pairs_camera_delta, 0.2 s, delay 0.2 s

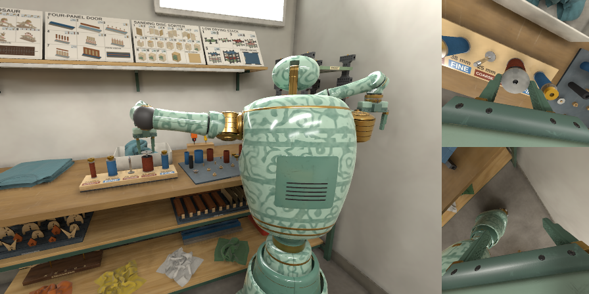R 705 -94 1017, 1 97 26, 100 1 -7, 110. L -388 18 1109, 0 97 26, 86 -13 49, 57. Base. Camera 445, -1 -97 -26

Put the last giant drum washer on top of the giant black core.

R: position x=+0 y=+0 z=+0 | L: position x=+0 y=+11 z=+2 rotation rx=+0.1 ry=+0.0 rz=+0.1 grip=-15 | base forward=+0 left=+0 turn_left=+0.0
